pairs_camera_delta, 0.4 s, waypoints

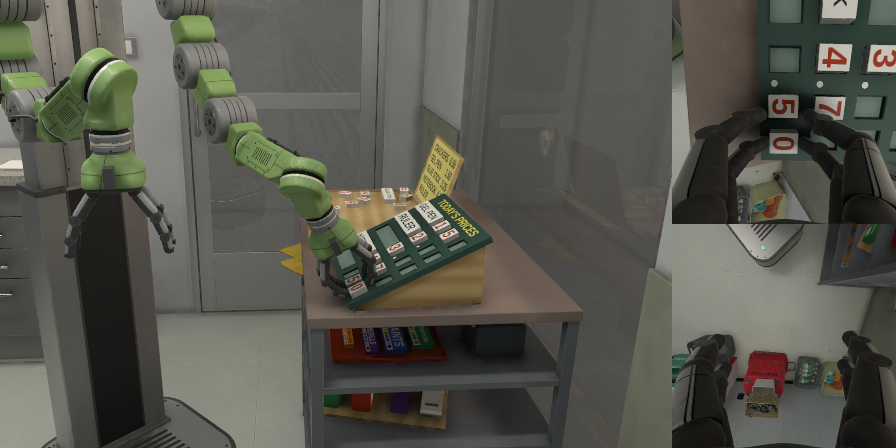R -339 31 1011, -1 95 32, 99 -4 16, 126, tips 18 -74 147, 18 74 147, -18 74 147, -18 -74 147. L 36 115 1287, 38 77 51, 90 -43 -2, 39, tips 18 28 147, 18 -27 147, -18 -24 146, -18 24 146. Base. Camera 565, 1 -95 -32

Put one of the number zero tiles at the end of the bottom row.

R: position x=+0 y=+0 z=+0 rotation rx=+0.1 ry=-0.5 rz=-0.3 | L: position x=-3 y=-4 z=-2 rotation rx=-0.3 ry=-0.6 rz=+0.0 grip=+5 thumb thumb_x=+0 thumb_y=+2 thumb_z=+0 index index_x=+0 index_y=-3 index_z=+0 middle middle_x=+0 middle_y=-4 middle_z=+0 ring ring_x=+0 ring_y=+6 ring_z=+1 | base forward=+0 left=+0 turn_left=+0.0
